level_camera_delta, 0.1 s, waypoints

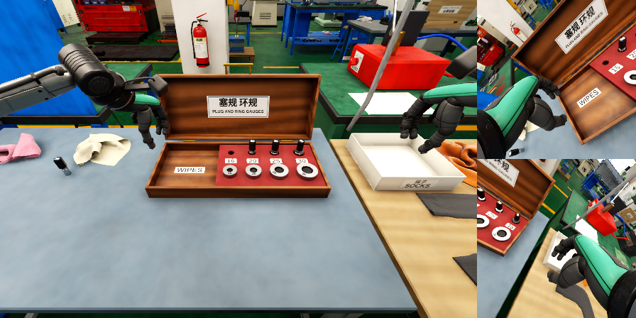R 356 245 340, 0 100 0, 5 0 100, 32, tips 15 23 124, 24 70 125, 6 70 125, -10 40 66, -21 40 59. L -206 304 436, 0 100 0, -12 0 -99, 44, tips 15 -17 124, 24 -76 125, 6 -76 125, -10 -40 66, -21 -39 60. Base. Head 0 33. Camera 450, 0 66 75, 100 0 0

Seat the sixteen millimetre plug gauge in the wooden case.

R499499501500499500499t500500500i500500500m500500500r500500500l499500500 L450500500500504500500t500500500i500500500m500500500r500500500l500500500 B501500500 E500500
